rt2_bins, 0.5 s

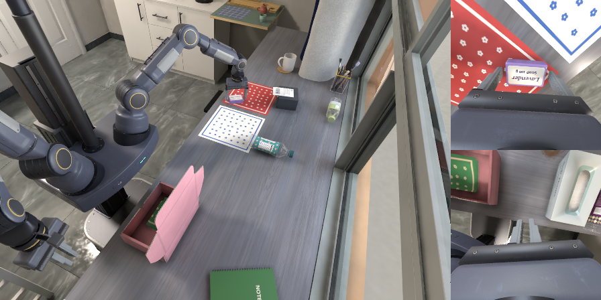R 333 -376 193, 23 8 -97, 32 -95 0, 13. L 327 684 25, 0 0 -100, -80 -60 0, 97. Base. Camera 781 -393 891, -28 60 -75, 89 46 4

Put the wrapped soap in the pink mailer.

0 128 128 128 128 128 128 226 128 128 128 129 128 129 53 128 128 128
